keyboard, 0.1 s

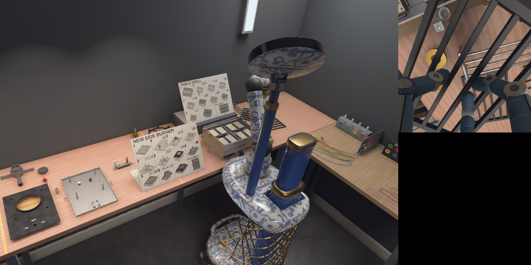R 489 1053 1793, -2 100 2, 28 -1 96, 28, tips 0 -31 147, 12 12 143, -12 13 143. Base. Camera 1202, 5 57 82, 100 -8 0

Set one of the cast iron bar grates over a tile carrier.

> a16 r1 s16 e6 x14
